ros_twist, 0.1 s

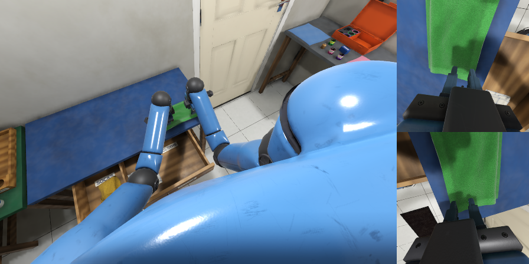R 554 -257 843, 20 0 -98, 98 0 20, 26. L 557 -101 845, 21 0 -98, -98 0 -21, 26. Base. Camera 86 -32 1543, 41 -23 -88, -50 -87 0

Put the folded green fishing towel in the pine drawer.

right_twist: {linear: {x: 0.000, y: 0.000, z: 0.000}, angular: {x: 0.00, y: 0.00, z: 0.00}}
right_gripper: {position: 0.060}
left_twist: {linear: {x: 0.000, y: 0.000, z: 0.000}, angular: {x: 0.00, y: 0.00, z: 0.00}}
left_gripper: {position: 0.060}
cmd_vel: {linear: {x: 0.000, y: 0.000}, angular: {z: 0.00}}
